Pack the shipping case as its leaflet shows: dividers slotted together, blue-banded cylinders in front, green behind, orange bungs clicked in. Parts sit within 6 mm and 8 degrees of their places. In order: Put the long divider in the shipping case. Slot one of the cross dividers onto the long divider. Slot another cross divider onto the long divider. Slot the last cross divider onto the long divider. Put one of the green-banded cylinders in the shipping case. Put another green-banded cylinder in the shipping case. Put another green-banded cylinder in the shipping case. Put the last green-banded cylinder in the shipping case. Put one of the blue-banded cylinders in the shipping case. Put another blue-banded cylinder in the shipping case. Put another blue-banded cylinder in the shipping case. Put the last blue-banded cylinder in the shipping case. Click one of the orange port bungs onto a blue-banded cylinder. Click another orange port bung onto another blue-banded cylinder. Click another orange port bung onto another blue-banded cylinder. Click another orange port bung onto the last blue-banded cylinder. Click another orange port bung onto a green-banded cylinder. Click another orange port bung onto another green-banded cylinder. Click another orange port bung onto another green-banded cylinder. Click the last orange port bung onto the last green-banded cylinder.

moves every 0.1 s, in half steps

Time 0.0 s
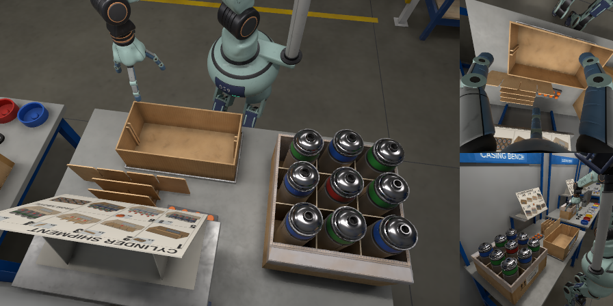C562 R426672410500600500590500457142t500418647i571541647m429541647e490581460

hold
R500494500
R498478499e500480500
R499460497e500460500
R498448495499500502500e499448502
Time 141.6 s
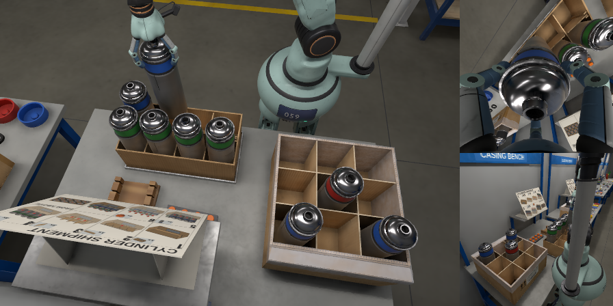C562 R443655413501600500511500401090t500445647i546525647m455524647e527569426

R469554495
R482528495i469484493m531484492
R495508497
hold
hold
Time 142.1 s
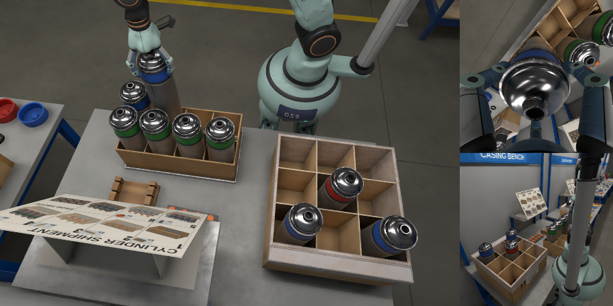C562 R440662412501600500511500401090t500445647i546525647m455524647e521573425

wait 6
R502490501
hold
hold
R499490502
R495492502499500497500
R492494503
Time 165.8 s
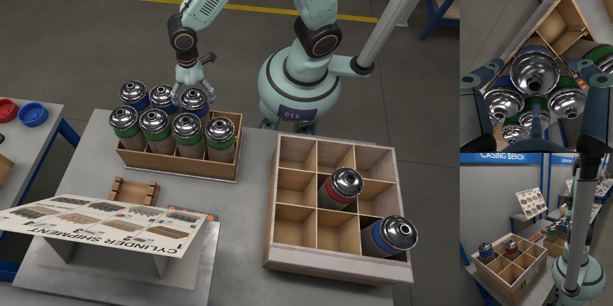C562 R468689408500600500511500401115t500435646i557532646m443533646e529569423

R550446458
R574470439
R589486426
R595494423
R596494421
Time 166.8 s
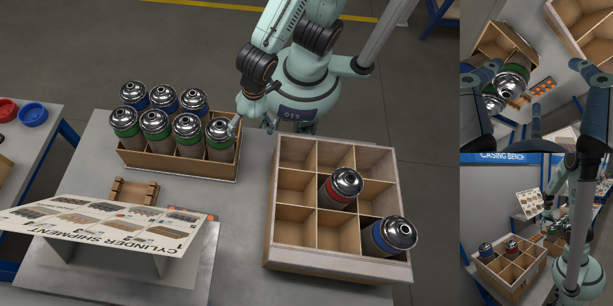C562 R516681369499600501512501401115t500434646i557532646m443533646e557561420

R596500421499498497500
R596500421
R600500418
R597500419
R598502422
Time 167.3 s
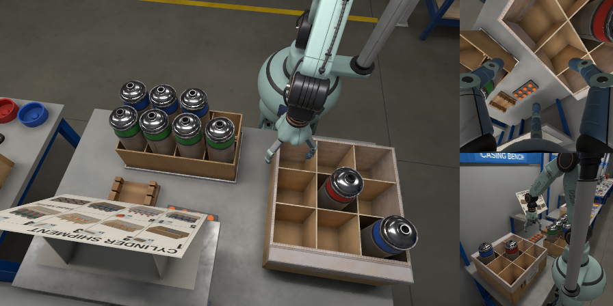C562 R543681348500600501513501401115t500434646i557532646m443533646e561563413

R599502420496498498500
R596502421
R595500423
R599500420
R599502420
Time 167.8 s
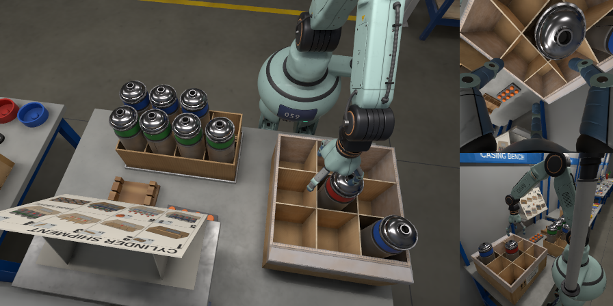C562 R569680327499600500514500401115t500434646i557532646m443533646e567568400

R596502421499498497500
R597502419
R596502421
R598502422
R598502422
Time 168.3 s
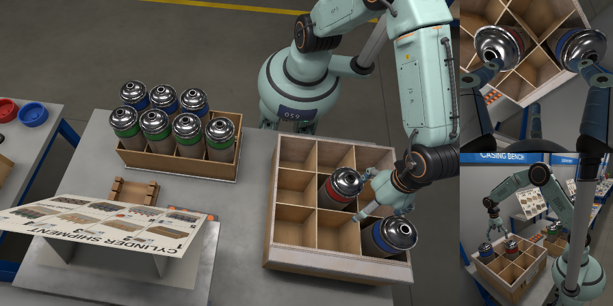C562 R595680306500600500514500401115t500434646i557532646m443533646e577578383

R592502426498498499500
R581502434
R562502449
R545502465
R522500482
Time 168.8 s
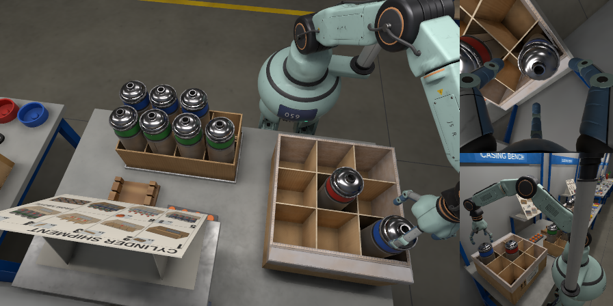C562 R613681292500600500515500401115t500434646i557532646m443533646e587591371

hold
hold
hold
hold
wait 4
R498502499
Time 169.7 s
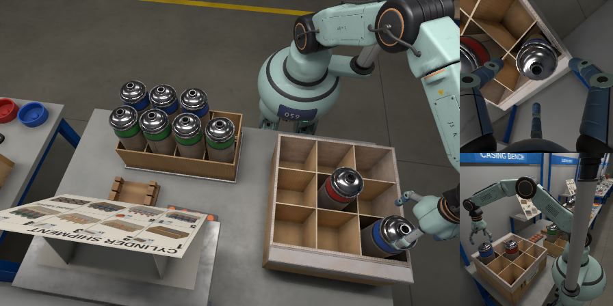C562 R613681292500600500515500401115t500434646i557532646m443533646e588592371

hold
hold
hold
R504516502
R507536504
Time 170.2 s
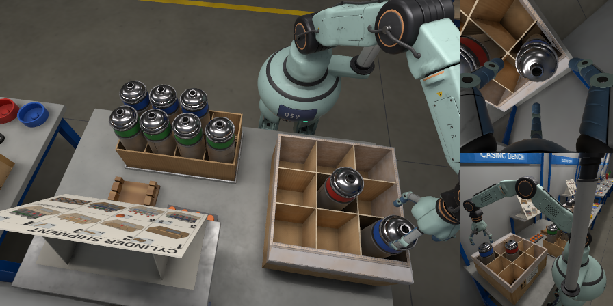C562 R613683292500600500515500401115t500434646i557532646m443533646e588592370

R507552504
R507560504
R504562502
R500562500
R500552500
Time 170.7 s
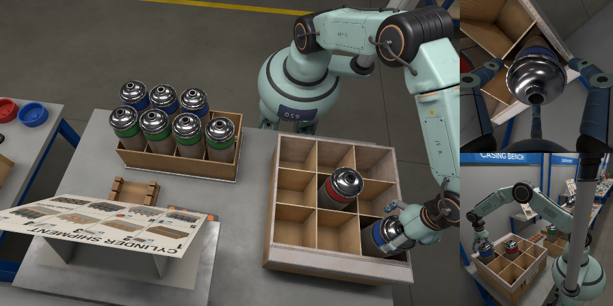C562 R614698292500600500515500401115t500434646i557532646m443533646e590597367

R500540500
R500520500
R500506500
hold
hold
Rt500516500i489494500m511494500
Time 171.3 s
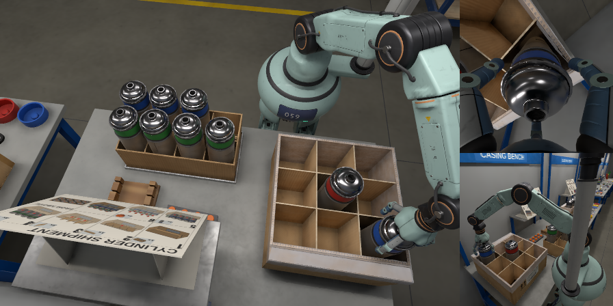C562 R614703292500600500515500401115t500435646i557532646m443533646e590599365

hold
Rt500513500i489494500m511494500
Rt500494500i499500500m501499500
Rt500503501i489493500m510494500
Rt500515499i476486497m522487497
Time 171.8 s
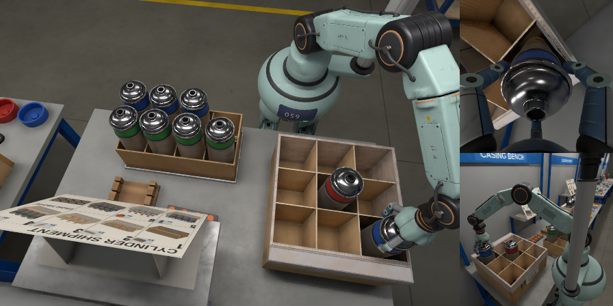C562 R614703292500600500515500401095t500443647i548527646m453527646e590599365

Rt500524497i468481493m532482493
hold
Ri469483493
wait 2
R500484500
R499464502
R501432503499500502500
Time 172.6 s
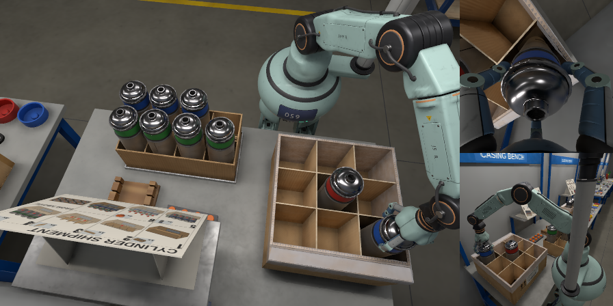C562 R614701293500600500515500401090t500446647i546526647m455526647e590598366

R502404505497500501500
R501374507496500500500
R500362509497500501500
R502358510496500503500
R503364513495500502500
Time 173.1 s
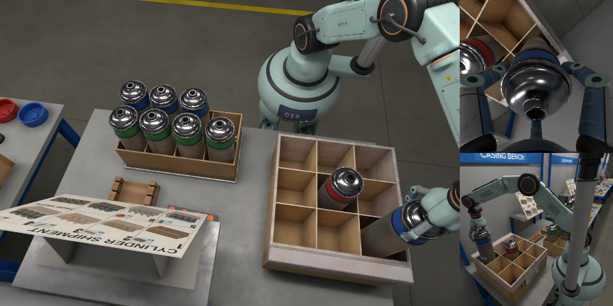C562 R614671294499600497515497401090t500445647i546526647m455526647e588587376

R503360513
R502364514496500500500
R502364514496500500500
R502364514495500502500
R498364517
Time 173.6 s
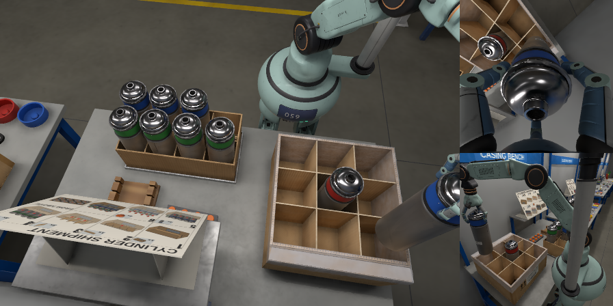C562 R615636297499600492516493402090t500445647i546526647m455525647e586580383

R486374522497500501500
R451410540
R415448557500502500500
R393472569
R388488571503502499500
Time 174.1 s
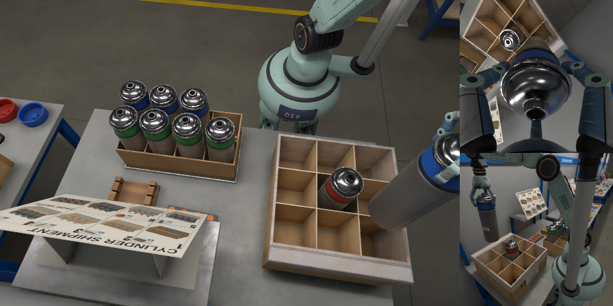C562 R599617308499600491515491401090t500445647i546526647m455525647e578570396

R391492568
R391490568504502500500
R390488570
R389488572504502500500
R389488572
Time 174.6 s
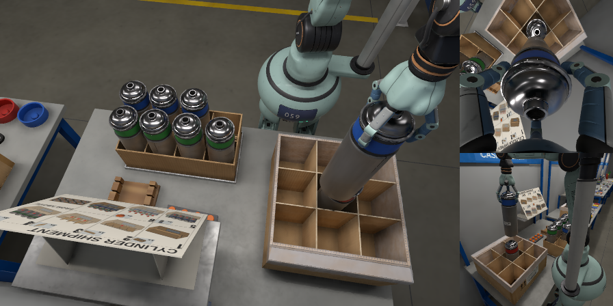C562 R570617327500600494513494401090t500445647i546526647m455525647e568561417

R390488570504500500500
R391488568504500500500
R392488566504502500500
R389488567504502500500
R389488567504502502500
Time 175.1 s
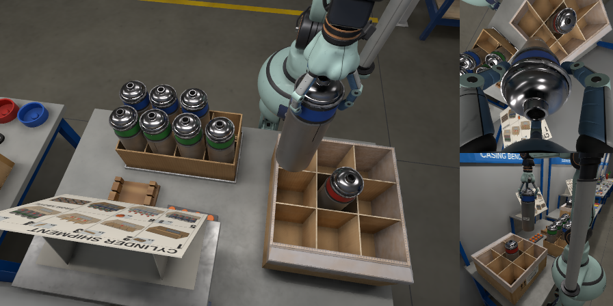C562 R543616344502600497513496401090t500445647i546526647m455525647e566559430

R389488567504502502500
R390488570506502501500
R393490573
R396490577504502500500
R412490581504502500500
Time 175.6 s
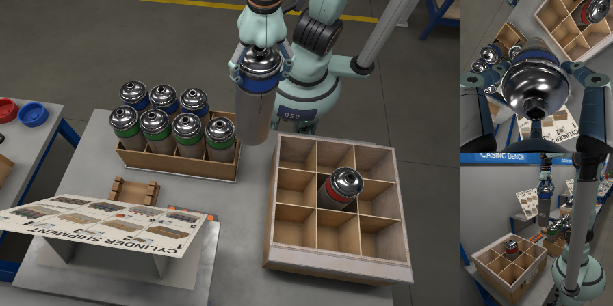C562 R511615365503600499511499401090t500445647i546526647m455525647e565559431

R430490584504500500500
R448490588
R459490594503500499500
R465490595
R470496595504500500500
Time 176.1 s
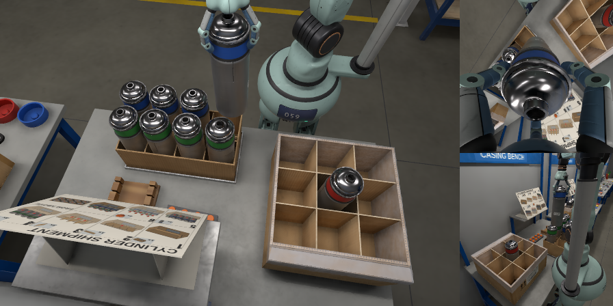C562 R497614389504600500511500401090t500445647i546526647m455525647e569559434

R477516585504500500500
R482540570
R491566540
R499586515502500501500
R504596502499500502500
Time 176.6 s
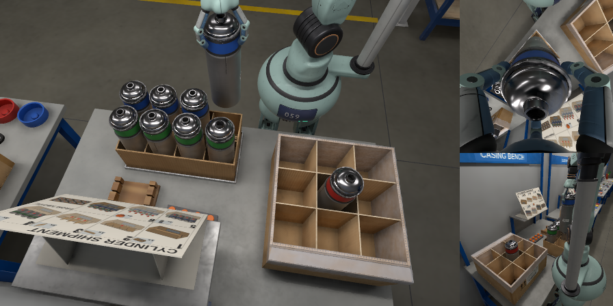C562 R493627405503600502511501401090t500445647i546526647m455525647e572559435

R506600501498500504500
R506600501
R506600501500500504500
R504578500498500504500
R504550500498500504500
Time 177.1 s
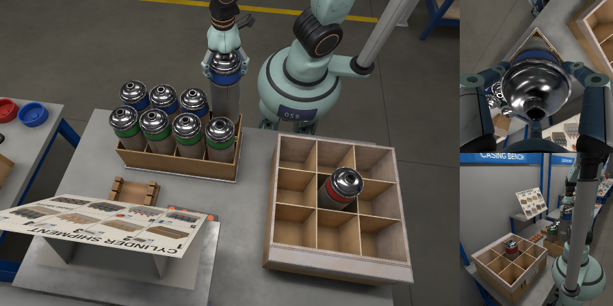C562 R495658405500600500511500401090t500445647i546526647m455525647e568559434

R504520500
hold
hold
hold
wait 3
R500494500
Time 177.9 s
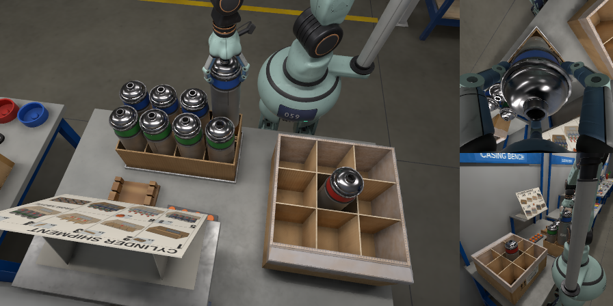C562 R495661405500600500511500401090t500445647i546526647m455525647e567559433

R496498498
R495502497498500499500
R496502498
R498502499
R498500499
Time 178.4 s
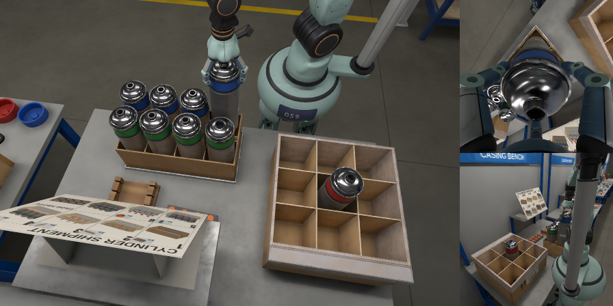C562 R494664404500600499511499401090t500445647i546526647m455525647e565559432

R500502500
R500502500
R500502500
R502502501
R502500501
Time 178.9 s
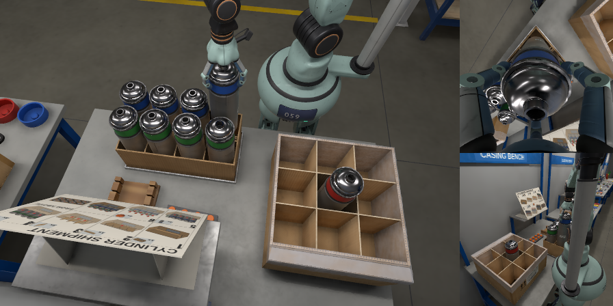C562 R494667404500600499511499401090t500445647i546526647m455525647e563559432

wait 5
R502490501
hold
hold
hold
R502514501
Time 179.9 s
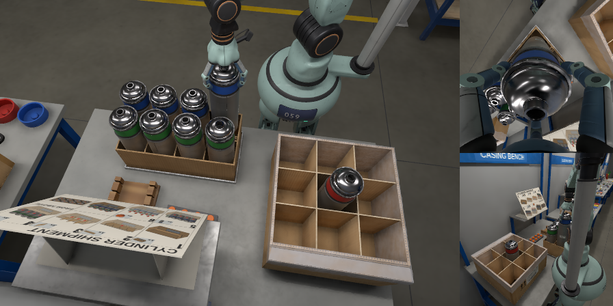C562 R494667404500600499511499401090t500445647i546526647m455525647e563559432

R500542500
R501570498
R501586498
R500594500
R500590500
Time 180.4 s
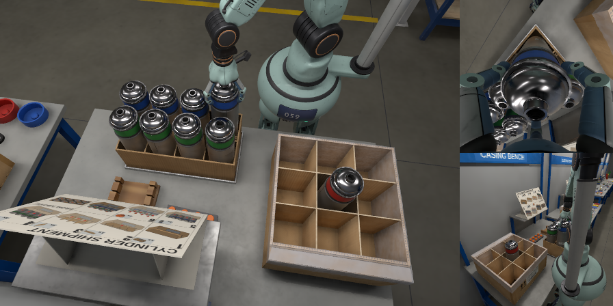C562 R494688404500600499511499401090t500445647i546526647m455525647e549562425

R502572501
R502550501
R502530501
R502518501
R502506501
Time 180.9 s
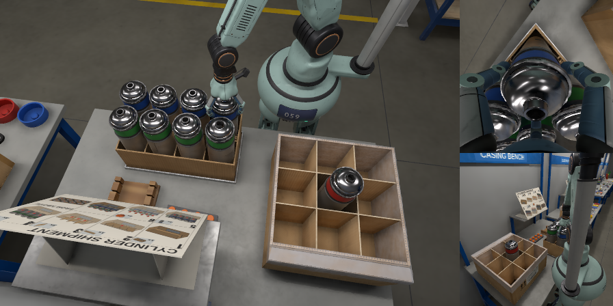C562 R494703404500600499511499401090t500445647i546526647m455525647e537566420

hold
hold
R500506500t500511499i484491498m515492498
R501504498t500501500i500500501m500500501
R503502499t500498500i502501500m498501500
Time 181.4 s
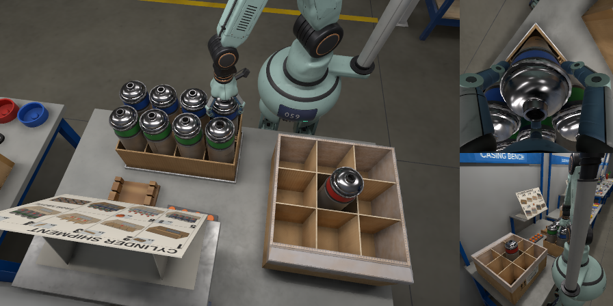C562 R494703404500600499511499401093t500444646i547526647m454526647e537566420

R500502500t500496500i503502500m497502500
R500500500t500490500i509506500m490506500
R500494500498500499500t500490500i509506500m490507500
R502480501t500495500m493505500
R500462500500500500500i502502499
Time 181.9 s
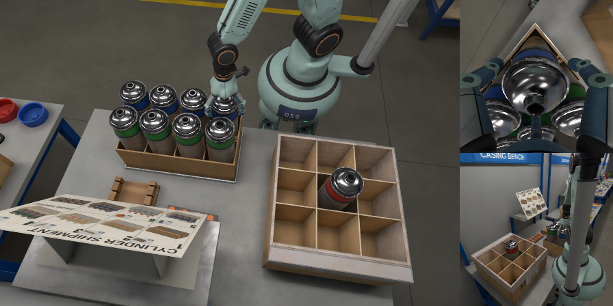C562 R494700404500600499511499401115t500434647i556532647m444532647e538566421

R500438500
R500424500
R502432501
R499450502
R497472501
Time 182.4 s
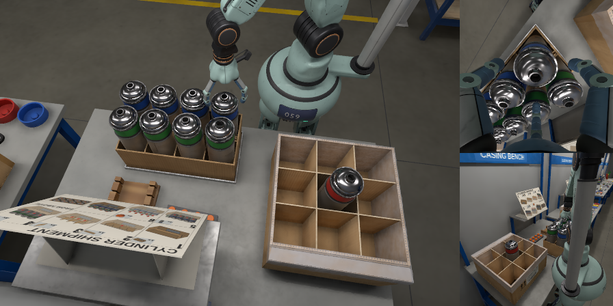C562 R494684404500600499511499401114t500435647i556533646m444532647e552561427

hold
hold
hold
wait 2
R497492479t500514500i489494500m509495499
R494480454
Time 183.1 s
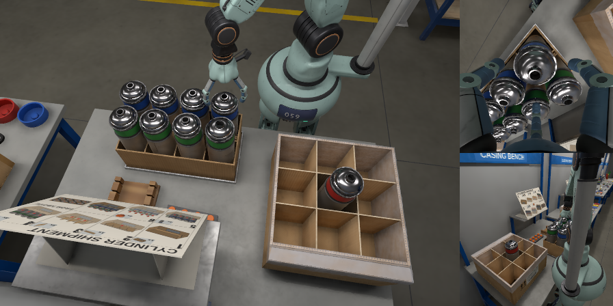C562 R494683403500600499511499401110t500437647i554532647m445532647e553561427

R490470427i489494500m509495500
R484466404499502502500i490494500m511494500
R482474390t500502500i490494500m511494500
R480486380497500501500t500503500i490494500m510494500
R479504377497500501500t500506500i490494500m510494500
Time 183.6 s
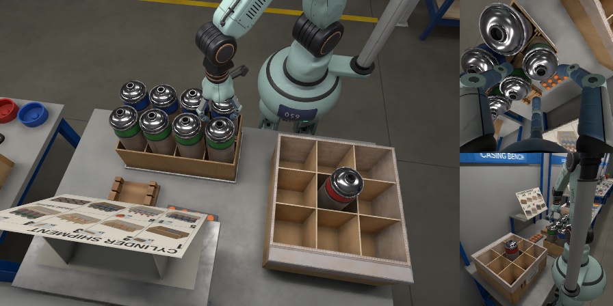C562 R490676377499600499510499401077t500450647i538522647m461523646e548563419

R479522377t500511500i490494500m510494500
R481542383496500503500t500512500i490494500m510494500
R481560392t500512500i496497500m510494500
R483580406496500503500t500512500i496497500m504497500
R486596421t500504500i499500500m501499500
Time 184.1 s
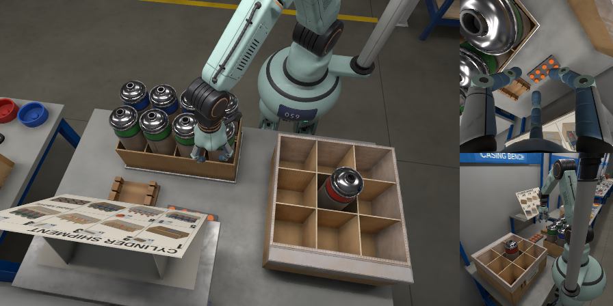C562 R485689347498600499510499401048t500466647i527516647m474515647e535575398

R490606436496502503500t500505498i490494497m508495497
R492616449t500504500i498499500m502499500
R491620455496500503500t500508498i492495497m509495497
R492620458496500503500t500514496i486492494m515492494
R492620458t500501500i499500500m501500500
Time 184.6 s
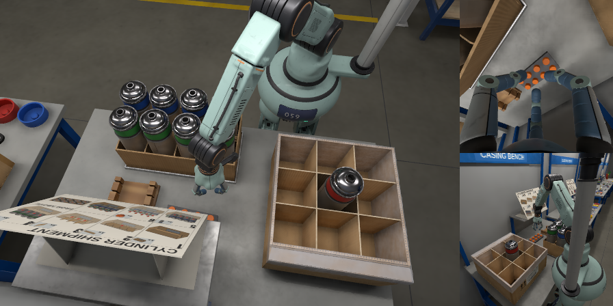C562 R482719332496600498509498400027t500476645i518510644m482510644e524595380

R493620456496500503500t500496502i506504503m494504503
R494614459m489506504
R493604465
R494582472
R496554482496500503500
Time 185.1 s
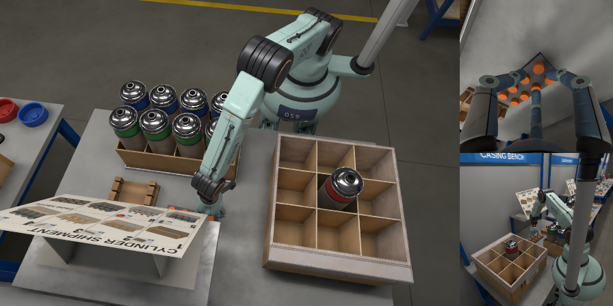C562 R481747321496600497509497400039t500472646i523514647m476514646e518618367

R497528492
hold
hold
hold
hold
hold
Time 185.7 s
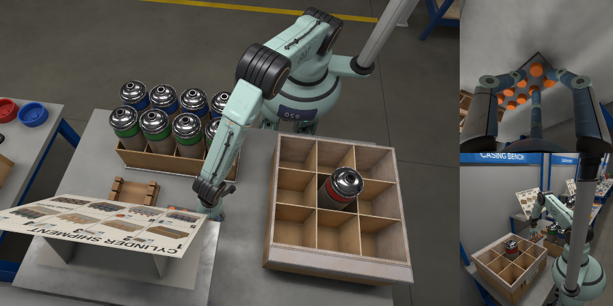C562 R481751320495600496509496401040t500472647i524514647m476514646e518621366

hold
hold
R500516500
R501530498
R499534497
R498530499
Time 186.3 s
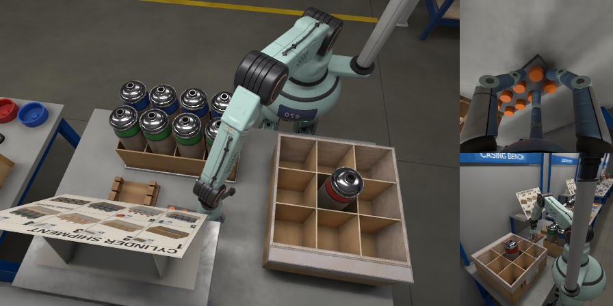C562 R480756320495600496509496401040t500472647i524514647m476514646e517625365

R498528499
R498524499
R500514500
hold
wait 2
R500502500
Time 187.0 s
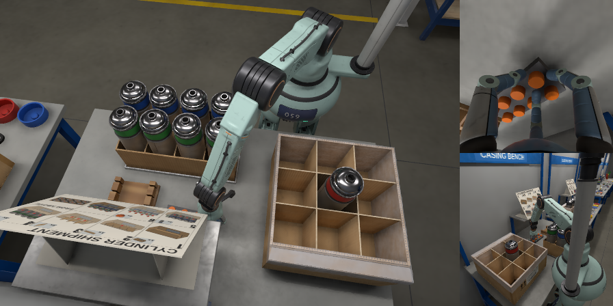C562 R480761320495600496509496401040t500472647i524514647m476514646e516629365

R498504499
R498504499
R500504500
R502506501
R500506500
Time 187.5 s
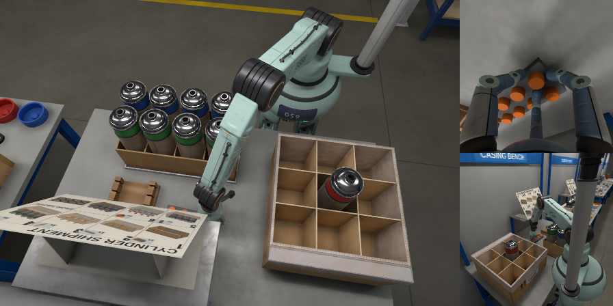C562 R480762320495600495509496401039t500472647i523514646m476514646e516630364

R500500500i501500500
R500498500
hold
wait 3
R499498502
R499496502
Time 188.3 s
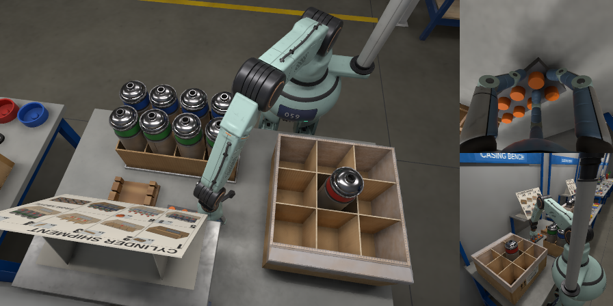C562 R480761320494600495509496401040t500472647i524514646m476514646e516630364

hold
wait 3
Rt500506500i495497500m505497500
Rt500512500i490494500m510494500
Rt500512500i490494500
Rt500503500i498499500m503499500
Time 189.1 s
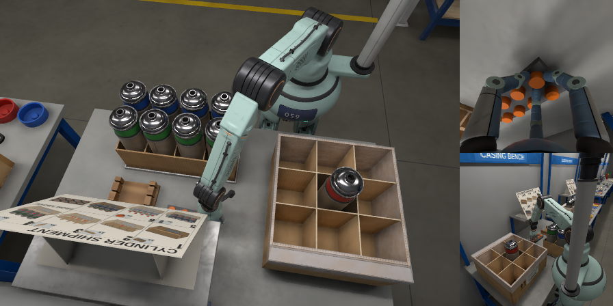C562 R480761320494600495509496401024t500481647i518510647m482510647e516630365

Rt500507496i491495495m509495495
Rt500515492i480489488m520489488
Rt500523487i472484480m528484481
Rt500521488
Rm526485482
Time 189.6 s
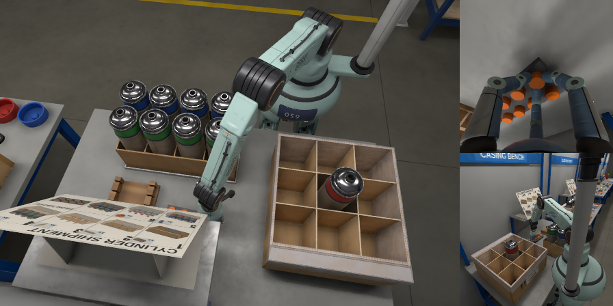C562 R480761320494600496509496401020t500483646i516509646m484509646e516630364

hold
Ri474485482
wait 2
R500486500
R500472500
R500462500
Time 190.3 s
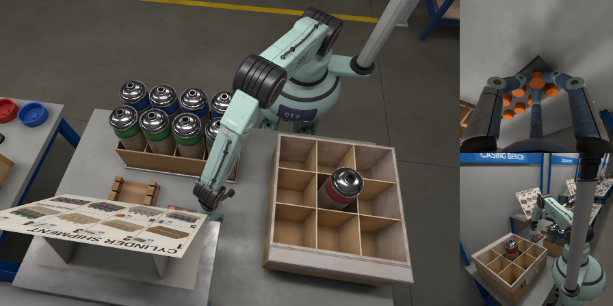C562 R480758320494600495509496401020t500483645i516509646m484509646e516627365

R499458502
R495440506
R487422516
R476410533
R468404544
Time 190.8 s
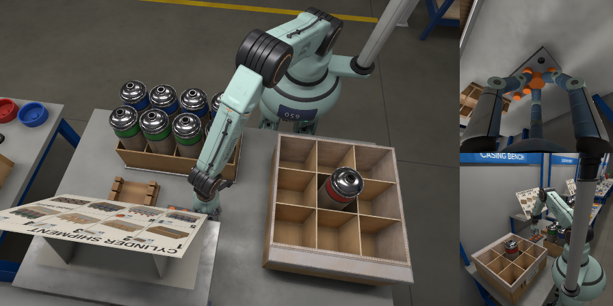C562 R477740324494600495509496401020t500483645i516509646m484509646e518613371

R462400552
R461400554
R461398554
R462400552
R461402554
